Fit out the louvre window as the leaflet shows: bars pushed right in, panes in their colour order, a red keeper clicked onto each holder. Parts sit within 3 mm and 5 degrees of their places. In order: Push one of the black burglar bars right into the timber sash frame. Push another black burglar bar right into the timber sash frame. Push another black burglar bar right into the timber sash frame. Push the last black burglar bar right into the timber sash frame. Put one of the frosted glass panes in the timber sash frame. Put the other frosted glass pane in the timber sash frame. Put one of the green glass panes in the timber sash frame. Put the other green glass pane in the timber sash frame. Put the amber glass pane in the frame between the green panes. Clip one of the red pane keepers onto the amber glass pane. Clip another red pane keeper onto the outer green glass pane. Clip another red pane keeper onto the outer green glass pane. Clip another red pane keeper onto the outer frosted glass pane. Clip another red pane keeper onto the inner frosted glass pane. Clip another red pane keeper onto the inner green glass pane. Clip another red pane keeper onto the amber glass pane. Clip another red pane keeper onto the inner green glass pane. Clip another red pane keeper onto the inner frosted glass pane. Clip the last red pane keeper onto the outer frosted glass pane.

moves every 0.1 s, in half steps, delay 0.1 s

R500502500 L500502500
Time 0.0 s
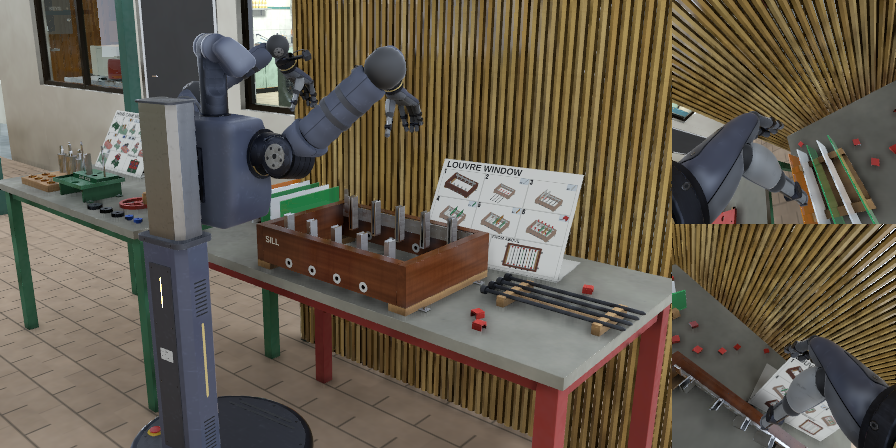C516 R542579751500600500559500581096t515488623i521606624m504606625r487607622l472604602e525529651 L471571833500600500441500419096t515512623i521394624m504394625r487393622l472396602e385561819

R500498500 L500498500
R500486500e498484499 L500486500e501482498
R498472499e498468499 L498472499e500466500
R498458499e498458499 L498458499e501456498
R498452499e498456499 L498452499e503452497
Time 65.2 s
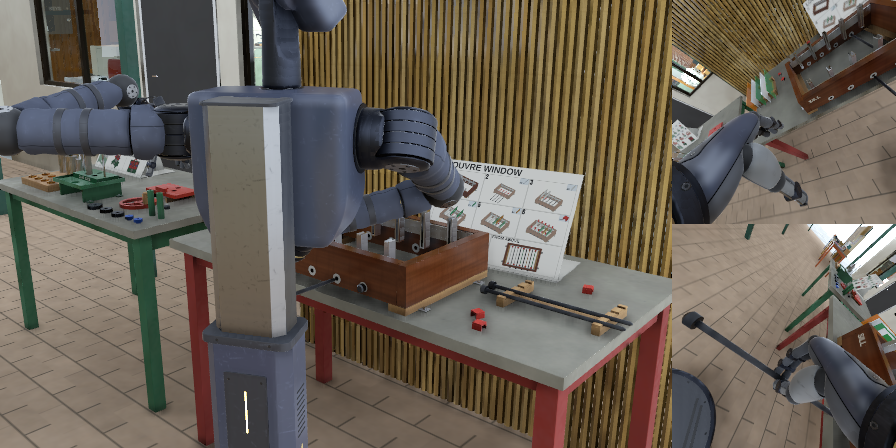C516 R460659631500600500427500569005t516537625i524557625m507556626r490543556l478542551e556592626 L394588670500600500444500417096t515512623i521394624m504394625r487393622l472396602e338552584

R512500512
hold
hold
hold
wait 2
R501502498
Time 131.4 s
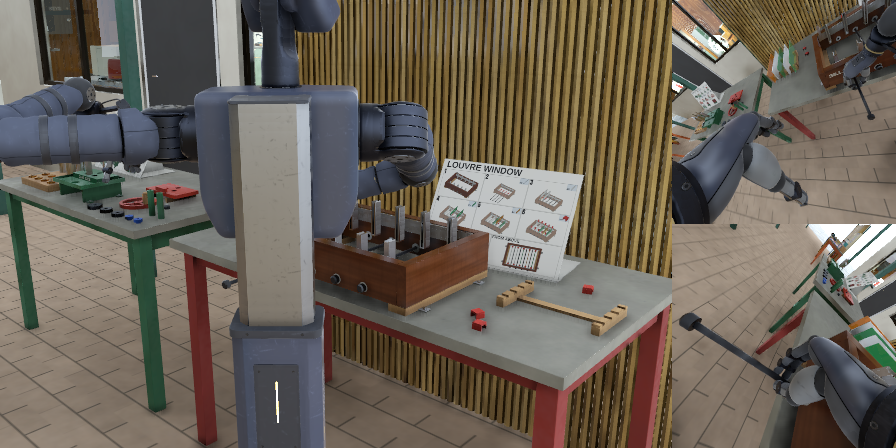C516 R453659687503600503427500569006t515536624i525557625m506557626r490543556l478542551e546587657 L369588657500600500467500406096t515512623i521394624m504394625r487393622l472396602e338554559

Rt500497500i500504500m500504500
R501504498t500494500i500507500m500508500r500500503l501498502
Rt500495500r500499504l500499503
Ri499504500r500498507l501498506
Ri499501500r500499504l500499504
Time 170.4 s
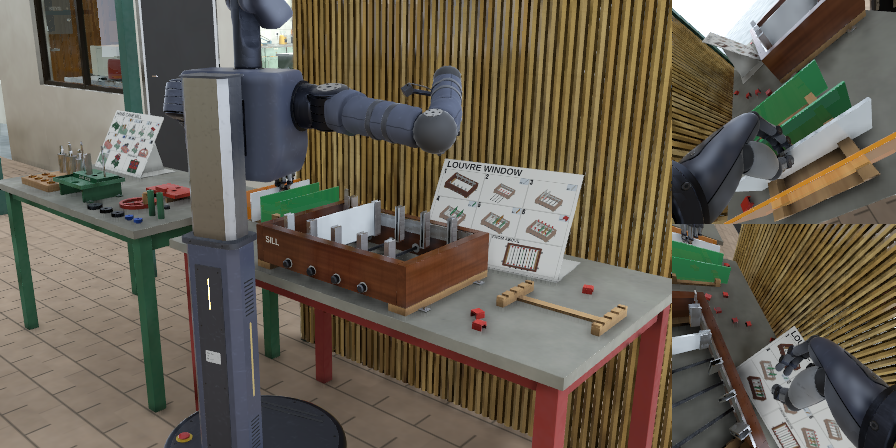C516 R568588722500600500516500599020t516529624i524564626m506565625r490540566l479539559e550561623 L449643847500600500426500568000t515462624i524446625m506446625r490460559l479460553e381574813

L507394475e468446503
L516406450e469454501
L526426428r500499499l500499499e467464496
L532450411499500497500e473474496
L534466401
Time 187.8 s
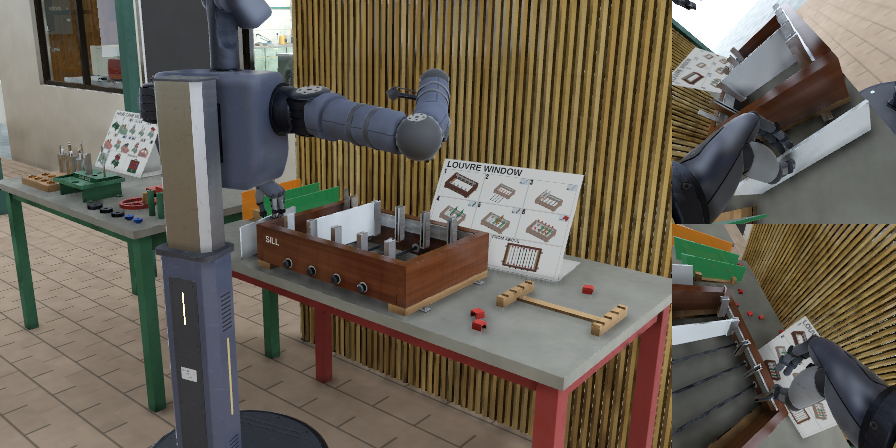C516 R557588700500600500516500599020t516529624i524564626m506565625r490540566l479539559e539560600 L446648764501600500415501553013t515468625i523439625m506439625r490459566l479461559e359562790

Lt500494500i500504500m500505500
L500502500t500495500i500505500m500505500
Lt500495500i500505500m500505500
Lt500500499i500505500m501500500
Lt500495498i499501499m500502498
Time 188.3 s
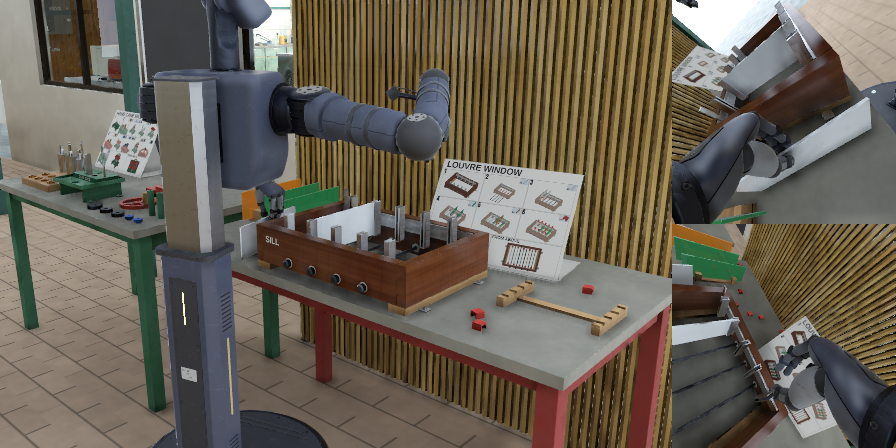C516 R557588699500600500516500599020t516529624i524564626m506565625r490540566l479539559e539560600 L445648765501600500415501552002t515462625i524445626m506445626r490460566l479460559e358562790

Lt501488496i499503498m500504497r500500498l500500499
Lt502483495i498504498m499506497r500500497l500500497
Lt502483494i498506497m499507497
Lt501485495r500500497l501499498
Lr500500497l501499498
Li499507498l501499498
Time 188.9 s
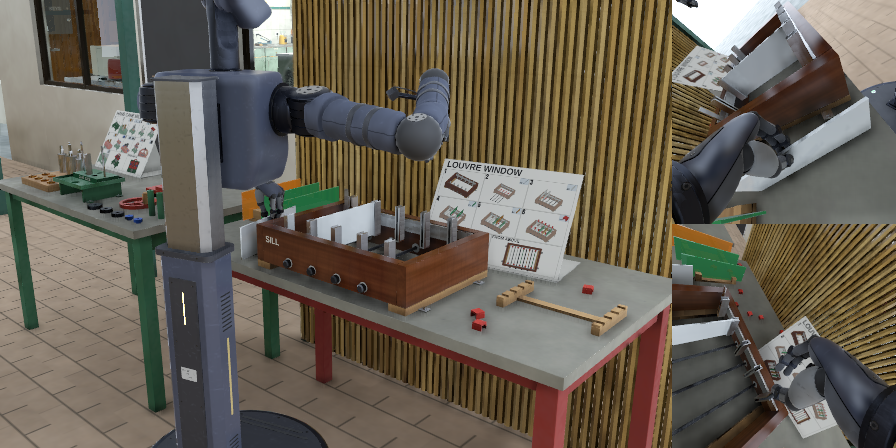C516 R557588699500600500516500599020t516529624i524564626m506565625r490540566l479539559e539560600 L445648764501600500415501552000t515460624i523445625m506445625r490460563l479460556e358562790

Lr500500497l500500498
hold
L502496501r500499497l500500498
L502470501e497474501
L502436501e487456499
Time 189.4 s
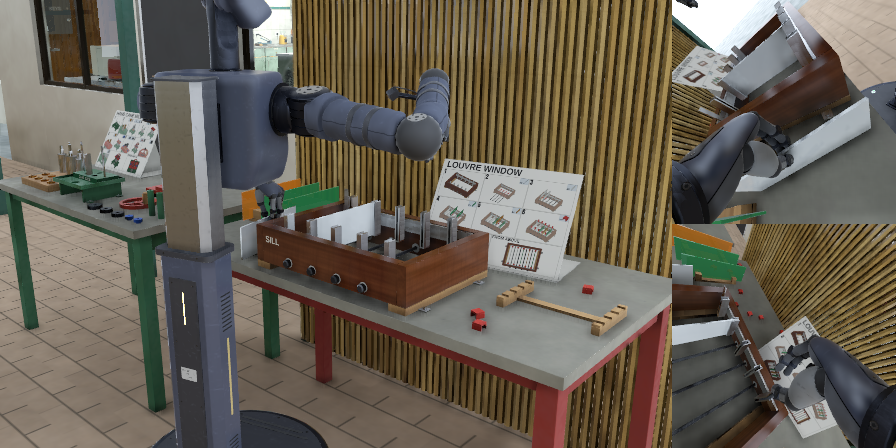C516 R557588700500600500516500599020t516529624i524564626m506565625r490540566l479539559e539560600 L445648765501600500415501552000t515460625i523445625m506445625r490460559l479459553e358562790

L504410495r500499498l500499498e482452496
L510402492500502500500e485450495
L519404487500504500500e503448499
L531408481500504500500r500498499
L546416473500506500500
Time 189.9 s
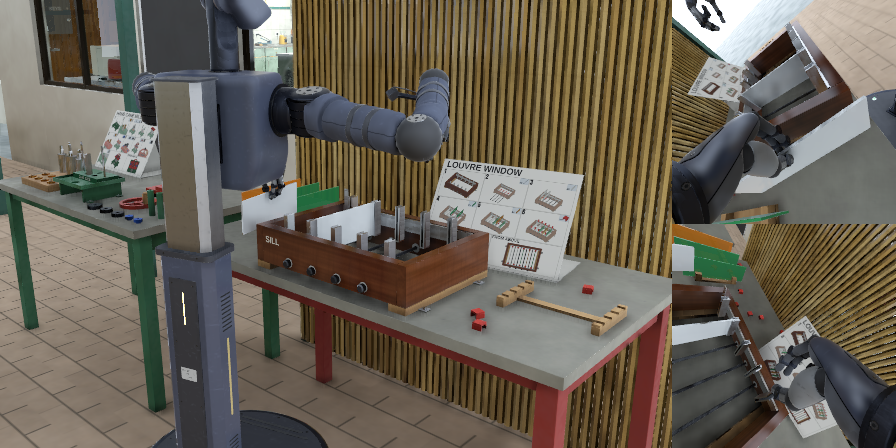C516 R557588699500600500516500599020t516529624i524564626m506565625r490540566l479539559e539561600 L448626763501600500415501553000t515460625i523445625m505445625r490459556l478458551e355550789

L555426466498508499500
L565436459499510497500e566462510
L571448456499512497500e577462509
L577458452499512497500
L580466451499512497500
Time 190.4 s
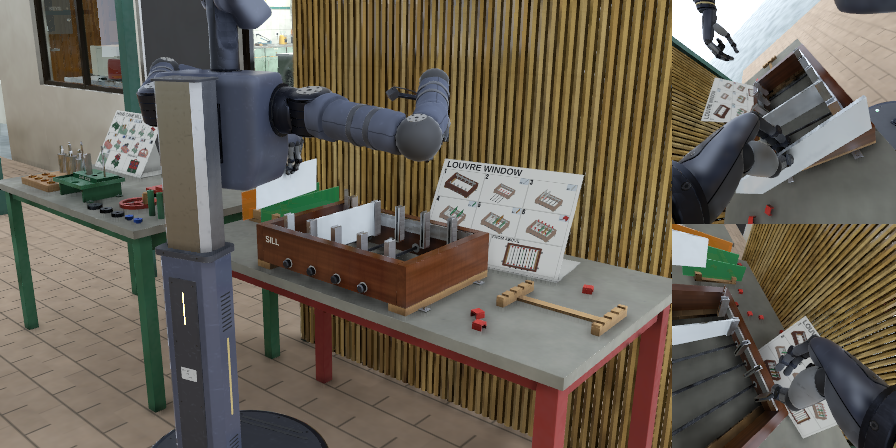C516 R557588700500600500516500599020t516529624i524564626m506565625r490540566l479539559e539560600 L463606754502600499420502560000t515460625i523445625m505445625r490457556l478458551e371540792

L581472449500512496500
L577478452500510496500e590484491
L562498460502508496500
L544518472501506498500
L522520486
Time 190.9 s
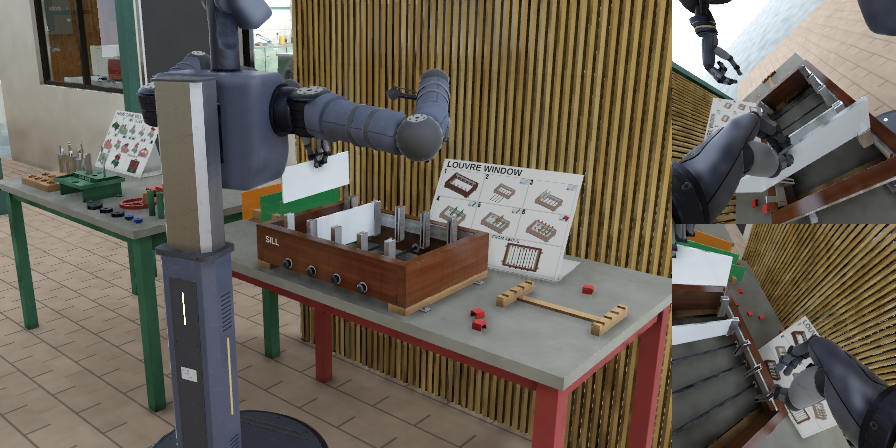C516 R557588700500600500516500599020t516529624i524564626m506565625r490540566l479539559e539561600 L484600741504600499427503568000t515460625i523445625m505445625r490457556l478458551e395537791

hold
hold
hold
hold
hold
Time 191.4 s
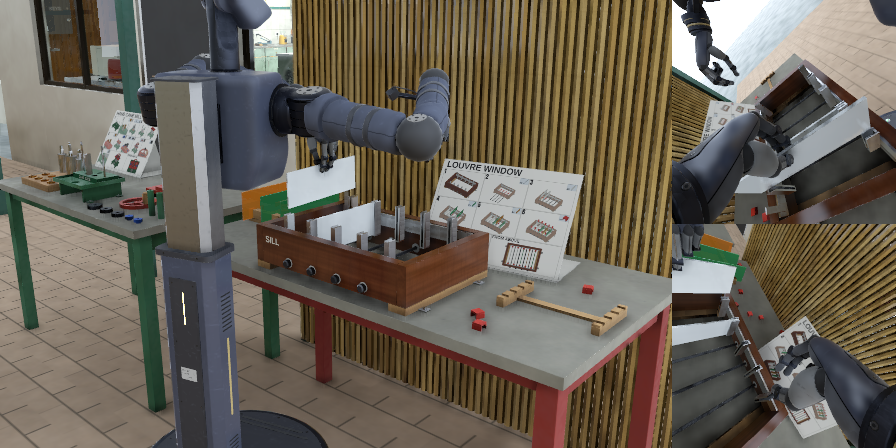C516 R557588700500600500516500599020t516529624i524564626m506565625r490540566l479539559e539561600 L487603739504600499427504569000t515460625i523445625m505445625r490457556l478458551e399538790

hold
hold
L498510499501504498500
L498520499
L498524499501504498500
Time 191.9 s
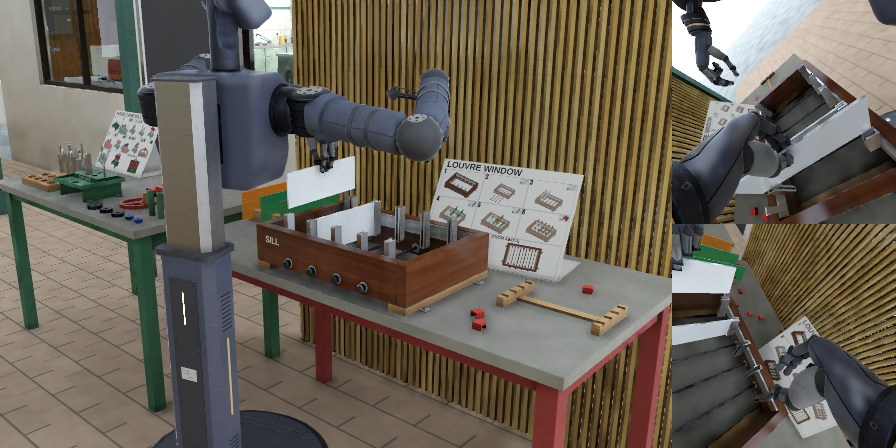C516 R557588700500600500516500599020t516529624i524564626m506565625r490540566l479539559e539561600 L487604739505600499428504570000t515460625i524445625m505445625r490457556l478458551e399539791

L498520499
L498516499
L498514499t500486495i499508497
L497510497
L495504496e501490498
